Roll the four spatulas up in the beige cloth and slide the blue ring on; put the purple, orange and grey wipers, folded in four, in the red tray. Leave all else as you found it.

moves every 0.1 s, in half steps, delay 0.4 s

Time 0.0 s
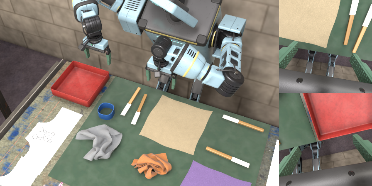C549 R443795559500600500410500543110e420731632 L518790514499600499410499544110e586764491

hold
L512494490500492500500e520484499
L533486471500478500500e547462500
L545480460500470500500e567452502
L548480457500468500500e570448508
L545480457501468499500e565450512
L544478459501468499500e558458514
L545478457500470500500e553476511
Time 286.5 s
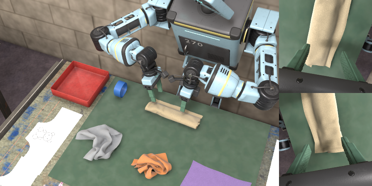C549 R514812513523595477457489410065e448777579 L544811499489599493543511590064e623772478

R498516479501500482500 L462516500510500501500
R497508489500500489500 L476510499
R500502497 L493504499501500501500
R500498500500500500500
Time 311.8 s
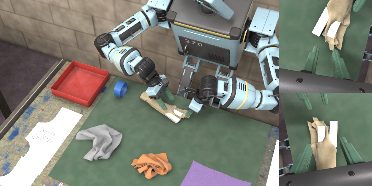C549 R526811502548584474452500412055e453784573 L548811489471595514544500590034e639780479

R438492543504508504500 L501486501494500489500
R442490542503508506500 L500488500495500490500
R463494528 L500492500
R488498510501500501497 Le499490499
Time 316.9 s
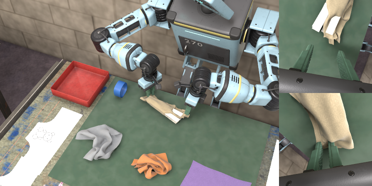C549 R506829530500600500424500436014e448781581 L548806490484598508544500590050e632772478

hold
R501506501503500500497
R501506501503500500507
hold
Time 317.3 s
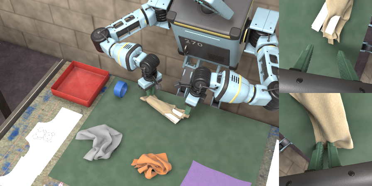C549 R506829530500600500423500436011e448781581 L548806490484598508544500590050e632772478

hold
R501504501500498500497
hold
R501506501501500499500
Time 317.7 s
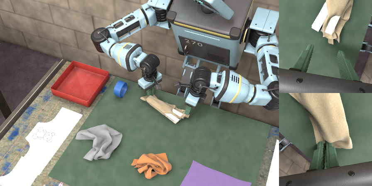C549 R507829530500600500423500436007e448781580 L548806490484598508544500590050e632772478

R501506501501500499506
hold
R499504501500500500495
hold
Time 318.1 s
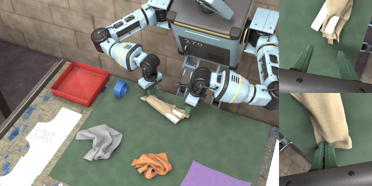C549 R507829530499600500424500435002e448781580 L548806490484598508544500590050e632772478

hold
hold
hold
hold
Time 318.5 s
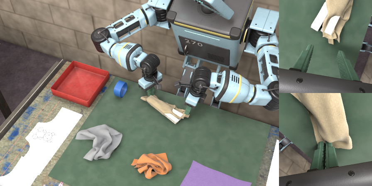C549 R507829530500600500424500435002e448781581 L548806490484598508544500590050e632772478

hold
hold
hold
hold
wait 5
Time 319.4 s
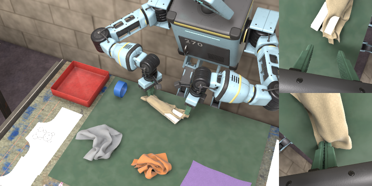C549 R507829530500600500424500435002e448781581 L548806490484598508544500590050e632772478

hold
hold
hold
hold
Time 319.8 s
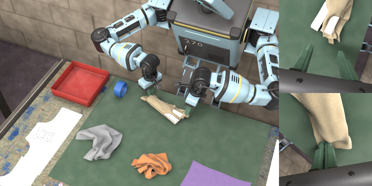C549 R507829530500600500424500435002e448781581 L548806490484598508544500590050e632772478

hold
hold
hold
hold
